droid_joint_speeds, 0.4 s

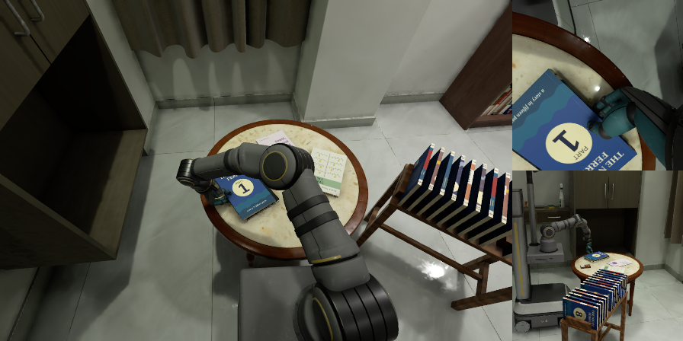R joints -13 71 45 76 -70 68 -43, 459 230 496, 41 -72 -56, -27 49 -83, 8, tips 12 31 103, 20 52 107, 5 51 107. Torso joints 270. Base. Camera 14 156 1233, 60 -3 -80, -5 -100 0

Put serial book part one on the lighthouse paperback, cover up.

[0.34, 0.01, 0.18, 0.11, 0.19, -0.22, -0.29, 0.82, -0.002, -0.012, 0.000, -0.004, 0.012, -0.002, 0.000, 0.012, -0.001, 0.000, 0.000, 0.000, 0.000]
